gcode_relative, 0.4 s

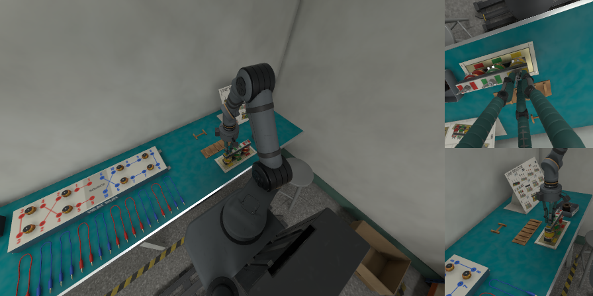R 413 -208 121, 0 0 -100, -45 89 0, 16. Camera 1 125 828, 50 -35 -79, -58 -82 0

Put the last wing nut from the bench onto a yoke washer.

G91 G1 X0.2 Y-1.8 Z-1.4 A0.3 B0.1 C-43.9 S0.0
